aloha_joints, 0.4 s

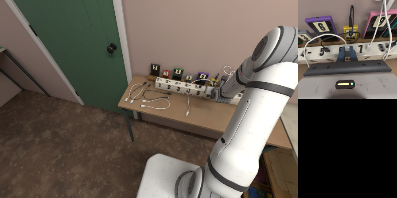R joints 8 36 123 -14 -33 6, 671 -59 90, 81 2 -59, 2 -100 0, 14. Torso joints 480. Base. Camera -4 172 705, 59 19 -78, 30 -95 0
[0.145, 0.624, 2.143, -0.250, -0.574, 0.111, 0.13, 0.480, 0.000, 0.000, 0.000]

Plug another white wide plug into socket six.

[0.144, 0.623, 2.142, -0.250, -0.572, 0.112, 0.26, 0.480, 0.000, 0.000, 0.000]
